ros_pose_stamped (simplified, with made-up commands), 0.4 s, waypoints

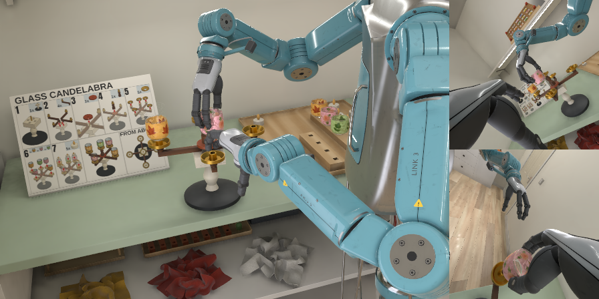R 458 -80 284, 0 -1 -100, 25 97 -1, 51, tips 15 13 124, 24 79 125, 7 79 125. L 389 107 254, 38 -42 -83, -55 61 -56, 96, tips 15 12 123, 21 -106 124, 4 -106 125. Base. Camera 195 1049 763, 18 -88 -44, -98 -17 -8
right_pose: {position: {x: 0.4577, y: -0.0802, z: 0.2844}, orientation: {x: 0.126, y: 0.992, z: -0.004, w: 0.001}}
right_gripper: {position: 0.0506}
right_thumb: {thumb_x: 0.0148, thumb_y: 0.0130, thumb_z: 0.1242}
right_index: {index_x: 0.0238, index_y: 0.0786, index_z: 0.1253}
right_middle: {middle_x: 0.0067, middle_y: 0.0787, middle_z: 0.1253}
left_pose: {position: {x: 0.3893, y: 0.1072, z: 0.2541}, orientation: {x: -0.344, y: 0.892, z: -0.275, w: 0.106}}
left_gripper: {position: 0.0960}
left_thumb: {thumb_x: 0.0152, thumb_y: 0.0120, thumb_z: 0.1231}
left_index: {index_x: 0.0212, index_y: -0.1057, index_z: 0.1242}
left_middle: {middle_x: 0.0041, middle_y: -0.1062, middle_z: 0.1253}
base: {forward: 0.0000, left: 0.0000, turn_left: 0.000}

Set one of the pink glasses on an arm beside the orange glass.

right_pose: {position: {x: 0.4626, y: -0.0733, z: 0.2664}, orientation: {x: 0.133, y: 0.991, z: 0.000, w: 0.000}}
right_gripper: {position: 0.0363}
right_thumb: {thumb_x: 0.0156, thumb_y: 0.0234, thumb_z: 0.1233}
right_index: {index_x: 0.0231, index_y: 0.0729, index_z: 0.1246}
right_middle: {middle_x: 0.0066, middle_y: 0.0738, middle_z: 0.1244}
left_pose: {position: {x: 0.3885, y: 0.1063, z: 0.2548}, orientation: {x: -0.343, y: 0.892, z: -0.275, w: 0.106}}
base: {forward: 0.0003, left: 0.0000, turn_left: 0.000}
